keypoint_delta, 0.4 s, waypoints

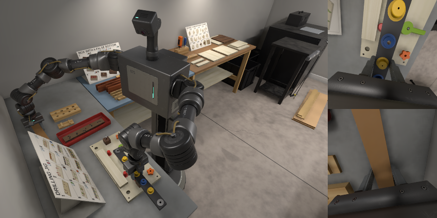R -799 934 873, 0 100 0, -71 0 -71, 47. L -98 836 508, 0 100 0, 76 0 66, 40. Base. Camera 948, 3 63 77, 100 -4 0

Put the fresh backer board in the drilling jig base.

R501434501493501494507500507 L500498500492500494507500507 B500500500
